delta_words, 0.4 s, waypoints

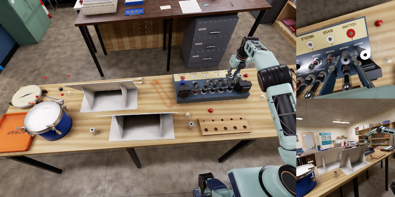R 529 832 739, 1 100 2, 100 -2 5, 30. Base. Camera 945, -5 82 57, 100 6 0

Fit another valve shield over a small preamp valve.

R left 1 down 1 near 1 tipaway 0 open 15 B500500500
